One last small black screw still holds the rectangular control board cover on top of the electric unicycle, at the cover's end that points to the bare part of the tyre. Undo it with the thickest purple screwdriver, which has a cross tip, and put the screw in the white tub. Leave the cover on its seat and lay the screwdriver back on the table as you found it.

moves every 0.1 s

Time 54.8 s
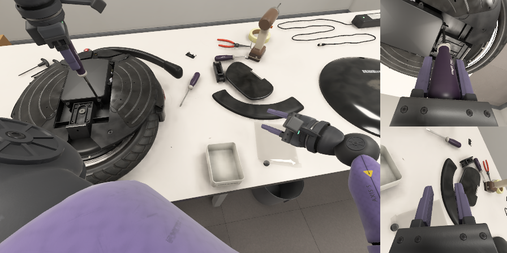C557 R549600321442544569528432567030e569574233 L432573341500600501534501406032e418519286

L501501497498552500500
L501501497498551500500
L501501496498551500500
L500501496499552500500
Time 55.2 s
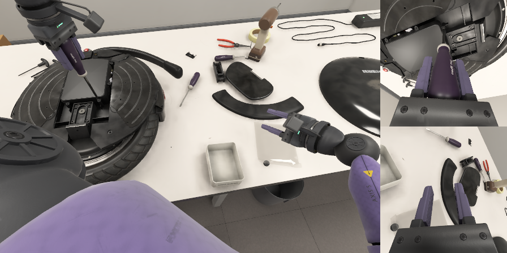C557 R549600321442544569528432567030e569574233 L433573341500600501458501409032e418519286

L500501496499552500500
L500501497498551500500
L500501497498551500500
L500501497498552500500
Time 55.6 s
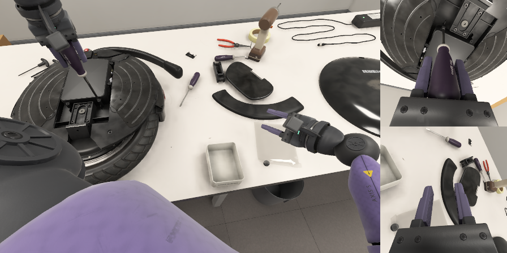C557 R549600321442544569528432567030e569574233 L433573341500600501406501465032e418520286

L500501496499552500500
L500501496499548501500
L500501496499530501500
L500501497
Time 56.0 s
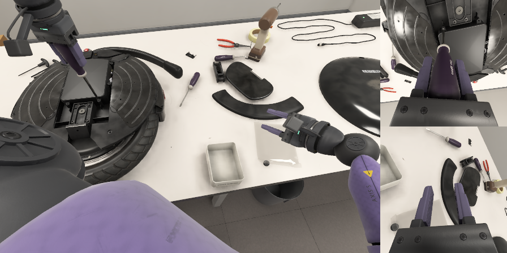C557 R549600321442544569528432567030e568574233 L433573341500600501402500520032e417520286

hold
hold
L500506497499496500500
L500509497499489500500
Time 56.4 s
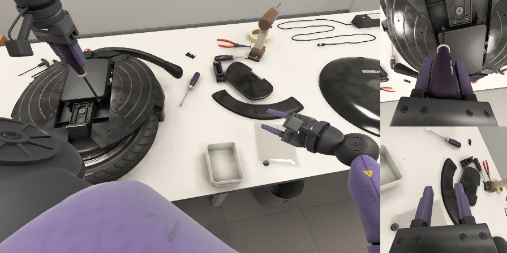C557 R548600321442543569528432567030e568574233 L432573341500600502401500516032e417520286

L500510497498473500500e501509504
L500510498498457499500
L499510498498450499500
L499510498498449499500
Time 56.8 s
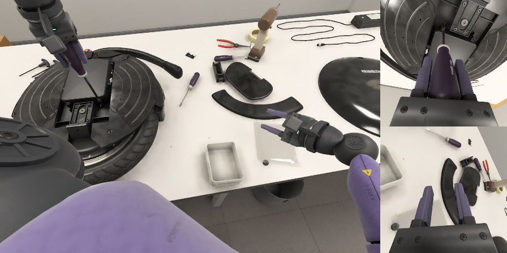C557 R548600322442543569528432567030e568574234 L432573342500600502411501455032e417521287

L499510498498448499500
L499510498498447499500
L499510498498448499500
L499510498498448499500
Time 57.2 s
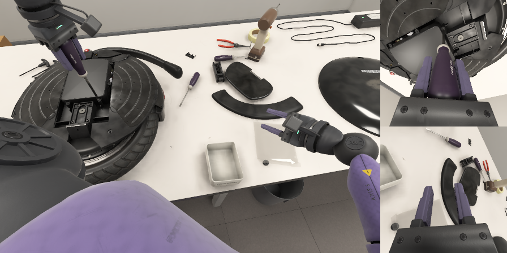C557 R548600322442543569528432567030e568574234 L433573342500600502467502406032e417520287

L499510498498447499500
L499510498498447500500
L498510498498447500500
L498510498498446499500e501507504
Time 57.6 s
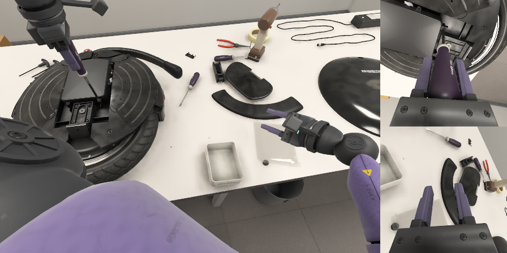C557 R548600322442543569528432567030e568574234 L432573342500600502543502410032e417519287

L498510498498446499500
L499510498498447499500
L499511498498447499500
L499511498498447500500
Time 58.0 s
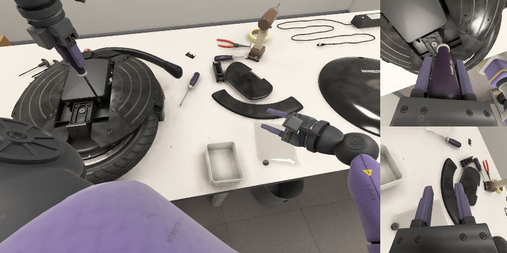C557 R548600322442543569528432567030e568574234 L432573342500600502594500467032e417519287

L499511498498447500500
L498511498498447499500
L498511498498447499500
L498511499498447500500
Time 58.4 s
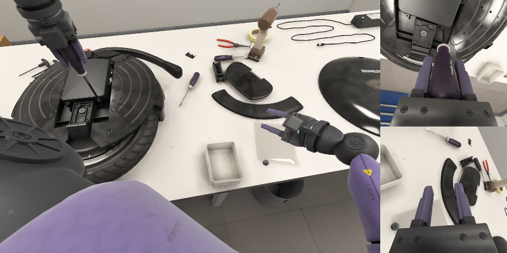C557 R548600322442543569528432567030e568574234 L432573342501600502591499542032e418518287

L498511498498447500500
L498511498498446500500e500506502
L498511498498447500500
L498511498498447500500
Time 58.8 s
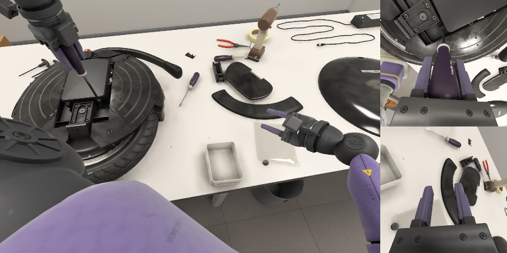C557 R548600322442543569528432567030e568574234 L432573342500600502535498594032e417518287

L498511498498447500500
L498511498497447500500
L498511498497447499500
L498511497498447499500
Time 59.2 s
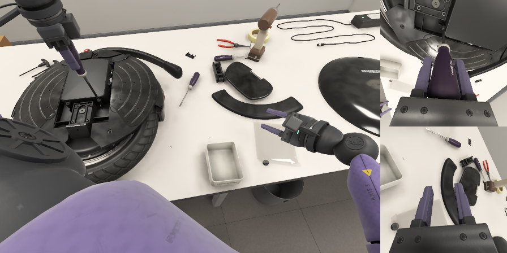C557 R548600322442543569528432567030e568574234 L432573342500600502459498591032e418517287

L498511497498447500500
L498510497497451499500
L498506498497472499500
L499502498498498500500
